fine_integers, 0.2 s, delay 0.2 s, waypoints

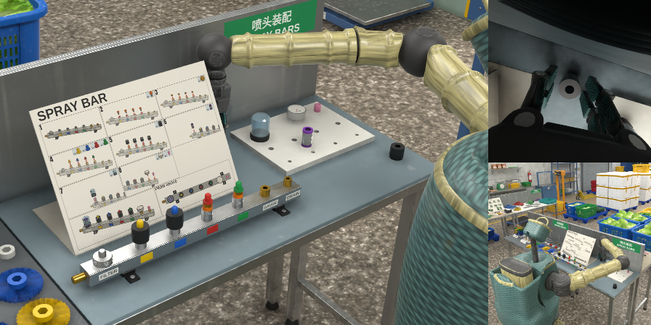R 873 -122 27, 5 4 -100, -14 -99 -4, 52. Base. Camera -344 1092 1050, 56 -63 -54, -72 -69 4
87286,-12206,2718,-30924,2132,-782,5199,0,0,0

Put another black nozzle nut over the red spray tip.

87303,-12215,2726,-30897,2324,-807,2495,-22,1,4
